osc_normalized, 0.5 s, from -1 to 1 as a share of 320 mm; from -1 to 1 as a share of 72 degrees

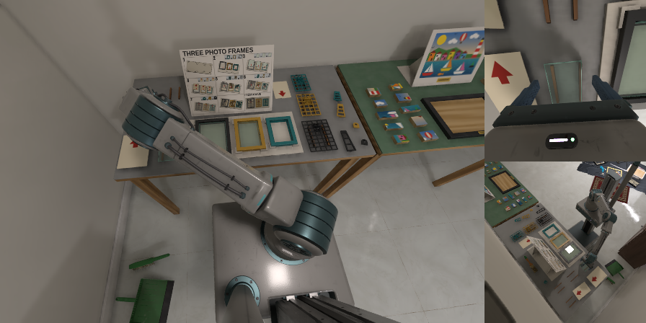R 545 430 60, 1 0 -100, 0 -100 0, 106. Base. Head -6 62. Camera -12 144 796, 47 -5 -88, -10 -99 0

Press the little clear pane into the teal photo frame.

[-0.003, 0.001, -0.063, 0.000, 0.007, 0.000, -1.00, 0.000, 0.000, 0.000, 0.000, 0.000]
